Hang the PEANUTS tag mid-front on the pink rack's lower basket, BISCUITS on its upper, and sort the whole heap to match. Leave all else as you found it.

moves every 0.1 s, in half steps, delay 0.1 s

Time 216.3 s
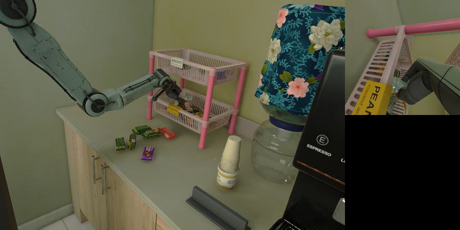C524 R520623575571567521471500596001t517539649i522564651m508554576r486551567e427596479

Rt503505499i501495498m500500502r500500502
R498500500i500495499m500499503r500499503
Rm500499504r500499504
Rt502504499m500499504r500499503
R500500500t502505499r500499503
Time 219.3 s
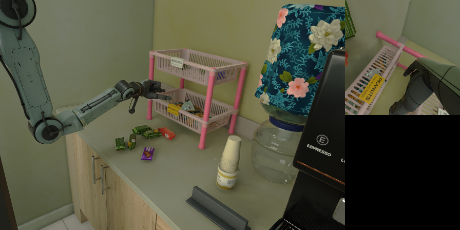C524 R496607549594521526473501596066t520498649i519614650m508553589r487548580e392612451

R464516445497526516500
R474516455497530518500
R482516461499530518500
R489516462499532518500
R491514466499532518500
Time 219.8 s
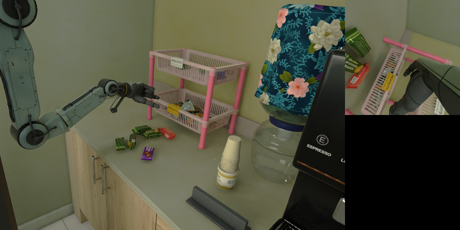C524 R487612532592538499501501600066t520498649i519614650m508553589r487548580e382613441

R493512470501532518500
R497512472503532518500
R499512474505532518500
R499512476505532518500
R499512476505532518500
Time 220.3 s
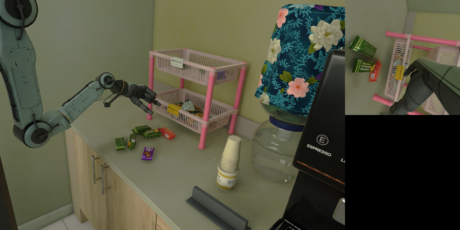C524 R486616524582552476528500596066t520498649i519614650m508553589r487548580e384613444

R501514476507532516500
R501514476507530516500
R501512476509530516500
R503512474509532516500
R503512474511532514500
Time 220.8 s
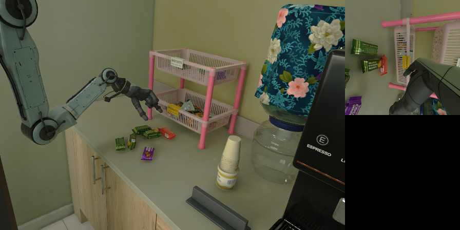C524 R485621515560567457558500582066t520498649i519614650m508553589r487548580e389613450

R503512474511530514500
R503514474511530514500
R503514474512532512500
R501514474512532512500
R501514472514530511500
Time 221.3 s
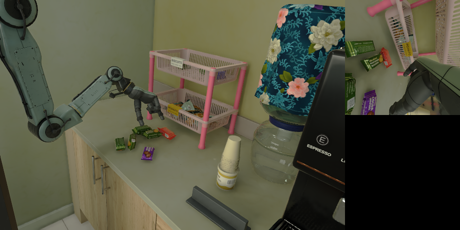C524 R485625508540578451578500563066t520498649i519614650m508553589r487548580e392612453

R503514472514530509500
R503516472514530507500
R503518470514530507500
R501518470516530507500
R501518470516532505500
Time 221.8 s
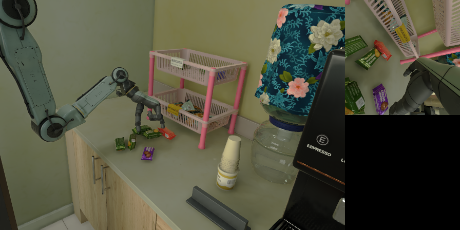C524 R485630500518588455593500538066t520498649i519614650m508553589r487548580e394612454

R501520470516532503500
R501520470516530503500
R501522470516530503500
R501526470516530501500
R501526472514528499500
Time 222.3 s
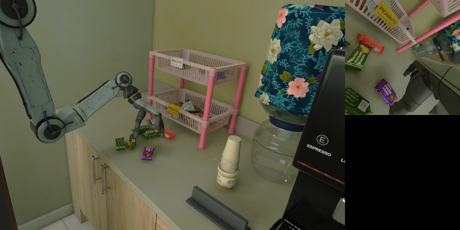C524 R484636493503594467600500508066t520498649i519614650m508553589r487548580e393612452

R499524478512522500500
R499516486508514500500
R500506494
hold
hold
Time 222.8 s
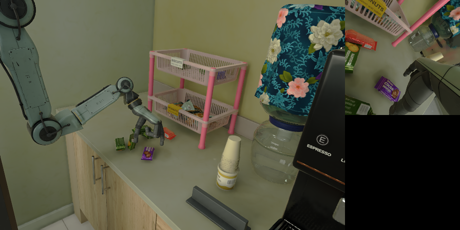C524 R484641488498597475600500493066t520498649i519614650m508553589r487548580e391613449

hold
hold
R500522500t499502500i500497500
R500544500t499505500i500493500
R500554500t500509500i500491500
R500554500t500510500i500490500
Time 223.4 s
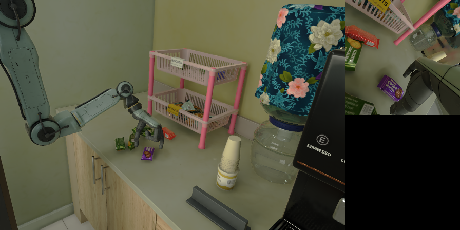C524 R484647489498597475600500494060t519502649i519609650m508553589r487548580e390613448

R498544500t500510500i500490500
R498528500t500509500i500489500
R500514500t500509500i500489500
Rt500509500i500489500
Rt500510500i500489500
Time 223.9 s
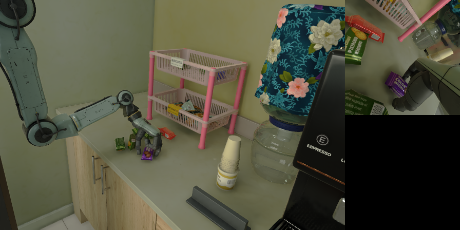C524 R484655489499597475600500494038t519515649i519592650m508553589r487548580e389613447

Rt501510500i501494500
Rt501510500i501495500
Rt501502499i501495499
Rt501507498i501489498m500500497r500501497
Rt501510498i501486498m500500496r500500496
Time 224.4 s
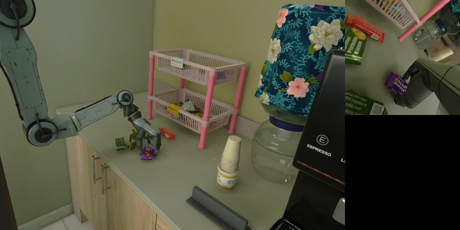C524 R484655489499597475600500494025t519524649i520584650m508553589r487548580e389613447

Rm500500496
R498498500m500500496r500500497
R498482500t501509499i502489498m500500496r500500497
R500460500t500507499i501492498m500500496r500500497
R502438500t500504499i500496499m500500496r500501497
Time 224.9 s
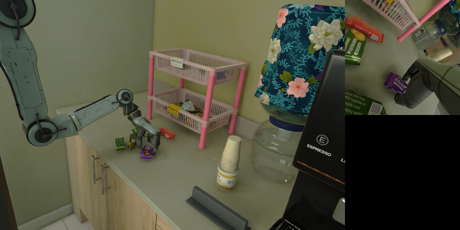C524 R484653488499597475600500494019t519527649i521578650m509553582r487548574e389613447

R502430500i500496499m500501498
R500438500m500500501
R500454500t501504500i501496500m500500503r500500501
R500474502t500503500i500497500m499500503r500500502
Rm499500503r500500503
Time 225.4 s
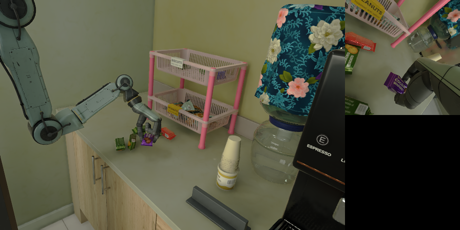C524 R484637489499597475600500494021t519526649i520579651m509553581r486549572e392613450

Rm500500503r500500503
Rm500500503r500499503
Rm500500503
Rr500500502
Rm500500502
hold
R500496502r500500501
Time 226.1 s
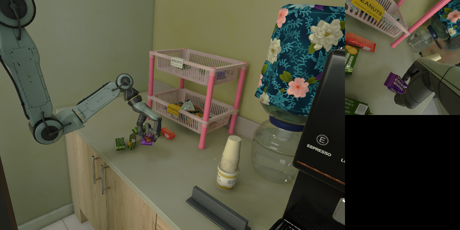C524 R484637489499597475600500494021t519526649i520579651m508552586r486549577e393612450

R500474512500494496500m500500501
R501448526500488492500
R502426540500482488500
R504414548499478486500
R504408550501476486500
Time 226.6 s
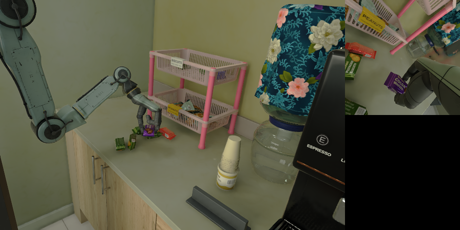C524 R485626494506597475600494502021t519526649i520579651m508552588r486549578e394612453

R502406550502476488500
R502406550502476488500
R504406550503476486500
R504406548505476486500
R502406548506476488500
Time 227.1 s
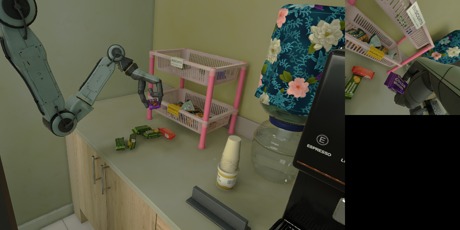C524 R486600509525595480595480525021t519526649i520579651m508552588r486549578e402610462

R502406548504476490500
R502406546504476490500
R500406546506476490500
R500406546506476492500
R502406546506476492500
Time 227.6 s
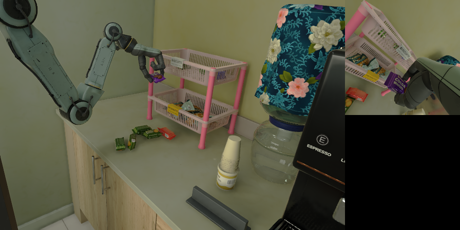C524 R487573522539592491584469545021t519526649i520579651m508552588r486549578e413603476

R506408548506476494500
R516414555504478496500
R527422565502480500500
R541436574496484504500
R551452578492488508500
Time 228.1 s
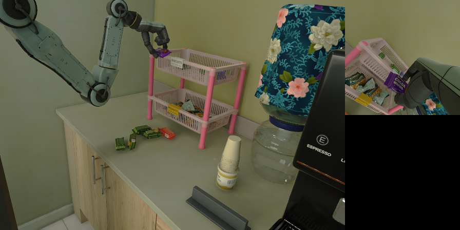C524 R490549538543590503570464561021t519526649i520579651m508552588r486549578e428588493

R557470578490492512500
R563484574490496512500
R561494568490498512500
R559500564490500512500
R556502562488500512500
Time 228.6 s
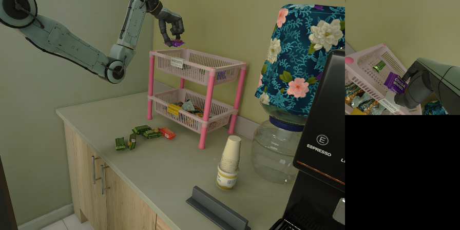C524 R506541559533594496569479569021t519526649i520579651m508552588r486549578e441567506

R552508556490500510500
R548512552492500508500
R546518550492500508500
R544538548492500508500
R542564542494500506500
